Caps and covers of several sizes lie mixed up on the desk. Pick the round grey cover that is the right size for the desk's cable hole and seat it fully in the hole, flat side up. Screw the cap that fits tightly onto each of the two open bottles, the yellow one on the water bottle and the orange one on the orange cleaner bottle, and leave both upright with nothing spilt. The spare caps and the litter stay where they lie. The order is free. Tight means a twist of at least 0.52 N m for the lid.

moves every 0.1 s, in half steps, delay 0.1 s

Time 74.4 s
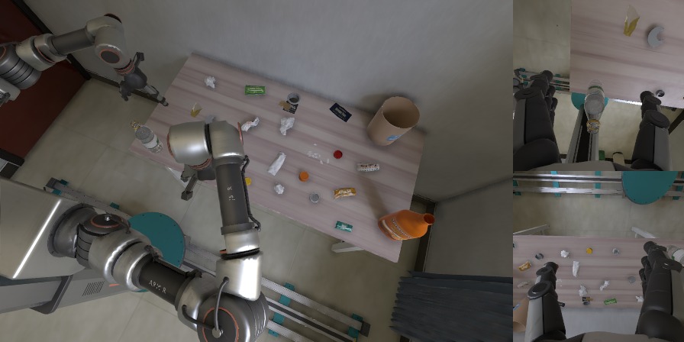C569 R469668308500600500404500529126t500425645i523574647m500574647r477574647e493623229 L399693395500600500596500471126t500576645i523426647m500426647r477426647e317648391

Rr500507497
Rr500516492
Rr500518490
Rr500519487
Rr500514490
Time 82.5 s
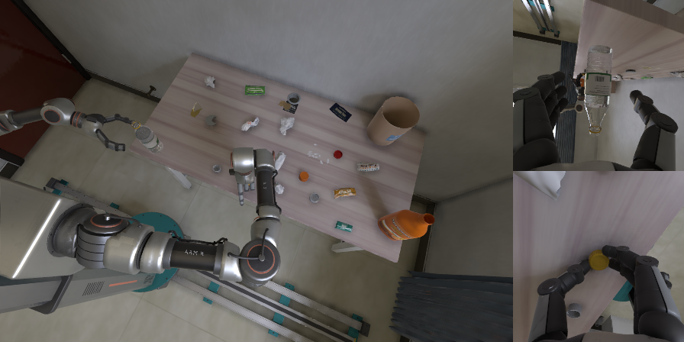C569 R491744331500600500507500400025t500479644i523514644m500522646r477594636e503666251 L368723373587548488514500599098t500559645i523443647m500443647r477443647e236702364

R477444511500470500500r500493504
R462438519498454500500m500488496r500493504
R451438525498438500500r500493504
R440440530500424500500t500510497i500497499m500487496r500493504 L500500500
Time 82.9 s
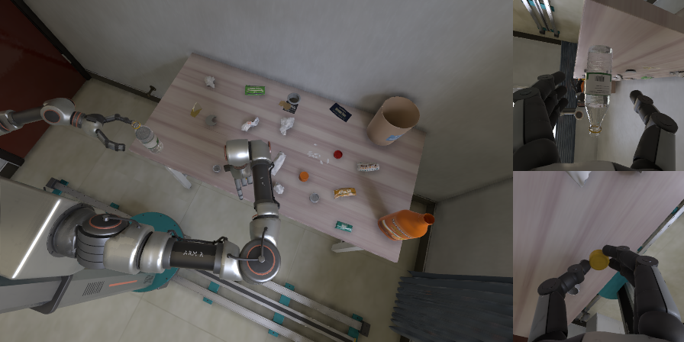C569 R486733334500600500528500404025t500479644i523515645m500522647r477586641e503665253 L368723373587548488514500599098t500559645i523443647m500443647r477443647e236702364

R434444533500418500500t500511496i500496498
R434446533500416500500t500513496i500494498m500485495r500497501
R436446533500416500500i500495498
R434444533498416500500i500495498m500484495r500499500
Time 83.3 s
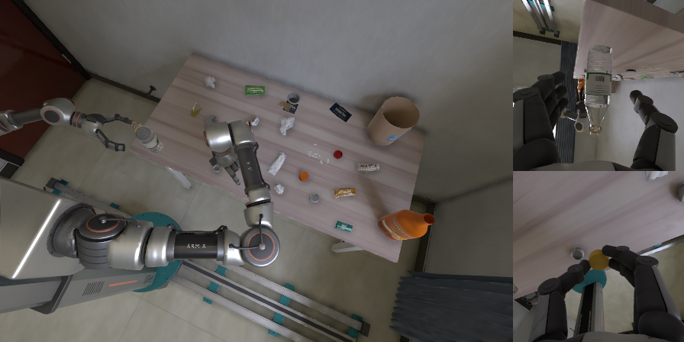C569 R472720340500600500578500437025t500479644i523514644m500522647r477579645e503671264 L368723373587548488514500599098t500559645i523443647m500443647r477443647e236702364

R434444533498418500500r500499500e491506582
R434446533500418500500e493478580
R432444533500416502500e496456573
R434444531500416502500e492440574
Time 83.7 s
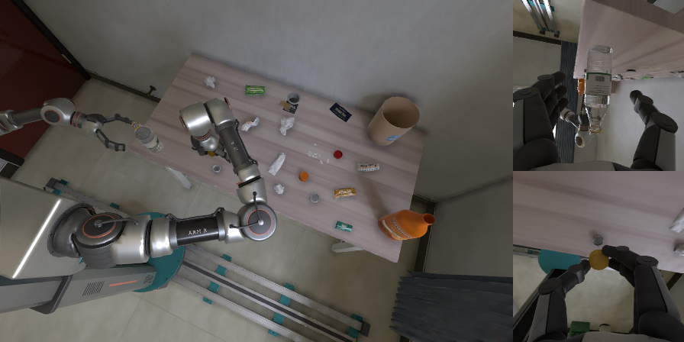C569 R457708348501600500600499496025t500479645i523514644m500522647r477577645e501671281 L368723373587548488514500599098t500559645i523443647m500443647r477443647e236702364

R434444531500416500500e488440572
R434444533500416500500e480440575
R434446533498418502500e477438572
R434450533498418502500e473438566 Le500506502
